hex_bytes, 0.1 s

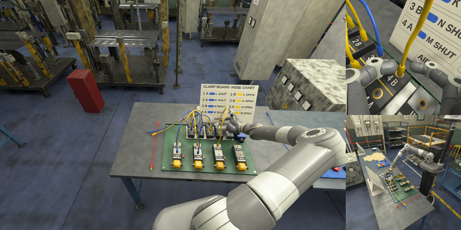R 330 806 733, -54 46 70, 76 -9 64, 20, tips 0 -22 158, 30 123 158, 0 21 160, -30 123 158. Base. Head -13 45. Camera 904, 0 71 70, 100 0 0

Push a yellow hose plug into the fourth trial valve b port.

807805802800800800EBC8008008008008008008007E7800800800800800800800800800
